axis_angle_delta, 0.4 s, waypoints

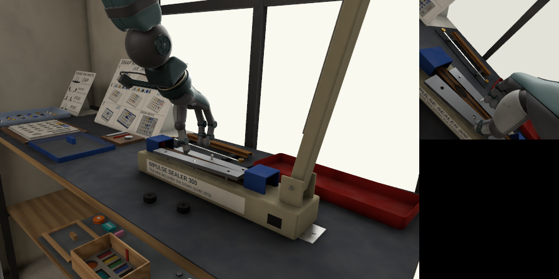R 81 -528 117, -4 -7 -100, 8 -99 7, 38, tips 15 20 125, 21 73 125, 4 73 125. Base. Camera -354 -82 310, 63 -72 -28, -75 -67 3

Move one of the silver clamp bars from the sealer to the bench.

position: 0.0 0.0 -4.1; rotation: -0.04 0.65 0.76 2.7; gripper: 3.8; thumb: 0.0 0.0 0.0
base: 0.0 0.0 0.0
